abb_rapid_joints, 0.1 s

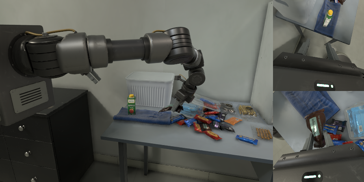R joints 97 55 -123 61 -53 40 34, 581 -508 812, 14 44 -89, 95 -32 -1, 34. L joints 95 21 -99 95 -41 2 -86, 590 -19 912, 20 -62 -75, -95 -31 0, 55. Torso joints 646. Camera -309 -697 1197, 86 40 -31, 41 -91 -2
T_ROB_R: MoveAbsJ [97.0,55.0,-122.6,60.7,-53.0,40.3,33.7], vmax, fine, tool0;
T_ROB_R: g_MoveTo 34.0;
T_ROB_L: MoveAbsJ [94.7,21.5,-99.1,95.2,-41.2,1.6,-86.5], vmax, fine, tool0;
T_ROB_L: g_MoveTo 54.7;
Set_torso [646.0];

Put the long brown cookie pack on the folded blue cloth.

T_ROB_R: MoveAbsJ [95.0,46.0,-126.2,53.0,-52.1,49.0,26.1], vmax, fine, tool0;
T_ROB_R: g_MoveTo 33.8;
T_ROB_L: MoveAbsJ [94.7,21.5,-99.1,95.2,-41.2,1.7,-86.5], vmax, fine, tool0;
